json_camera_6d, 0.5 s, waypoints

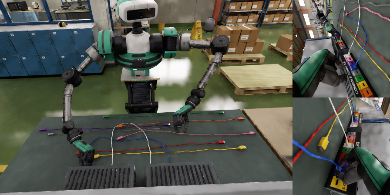R -307 351 811, -1 99 -17, 100 -1 -8, 5, tips 16 31 124, 16 58 125, 7 45 63, -10 44 56, -22 42 50. L 184 174 842, 3 97 -25, 100 -3 -2, 9, tips 15 -30 124, 15 -64 125, 7 -43 74, -10 -40 66, -22 -39 60. Base. Camera 795, -3 -81 -59
{"right": {"position": [-0.307, 0.351, 0.811], "rotation": [0.080, 0.169, 0.982, 0.997, -0.008, -0.079], "gripper": 0.005, "thumb": [0.016, 0.031, 0.124], "index": [0.016, 0.058, 0.125], "middle": [0.007, 0.045, 0.063], "ring": [-0.010, 0.044, 0.056], "little": [-0.022, 0.042, 0.050]}, "left": {"position": [0.184, 0.174, 0.842], "rotation": [0.024, 0.247, 0.969, 0.999, -0.035, -0.016], "gripper": 0.009, "thumb": [0.015, -0.030, 0.124], "index": [0.015, -0.064, 0.125], "middle": [0.007, -0.043, 0.074], "ring": [-0.010, -0.040, 0.066], "little": [-0.022, -0.039, 0.060]}, "base": [0.000, 0.000, 0.000]}

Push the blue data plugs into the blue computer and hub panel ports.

{"right": {"position": [-0.307, 0.354, 0.806], "rotation": [0.080, 0.169, 0.982, 0.997, -0.008, -0.079], "gripper": 0.000, "thumb": [0.017, 0.053, 0.116], "index": [0.019, 0.038, 0.116], "middle": [0.007, 0.045, 0.063], "ring": [-0.010, 0.044, 0.056], "little": [-0.022, 0.042, 0.050]}, "left": {"position": [0.184, 0.174, 0.842], "rotation": [0.024, 0.247, 0.969, 0.999, -0.034, -0.016], "gripper": 0.009, "thumb": [0.015, -0.030, 0.124], "index": [0.015, -0.064, 0.125], "middle": [0.006, -0.043, 0.074], "ring": [-0.010, -0.040, 0.065], "little": [-0.021, -0.039, 0.060]}, "base": [0.000, 0.000, 0.000]}
